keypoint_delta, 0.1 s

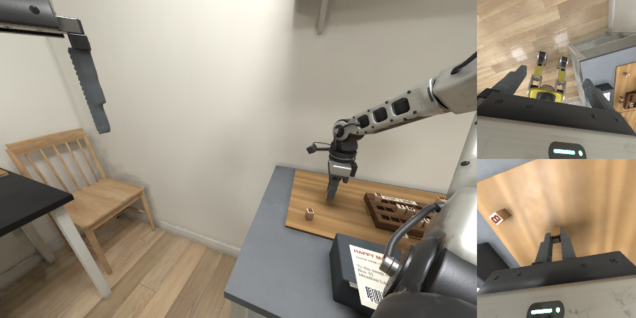R 301 340 457, 0 100 0, 40 0 92, 17. L -191 41 141, 0 100 0, 78 0 62, 110. Base. Camera 397, 0 43 90, 100 0 0

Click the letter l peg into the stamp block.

R511468498499500509501500491 L500500500
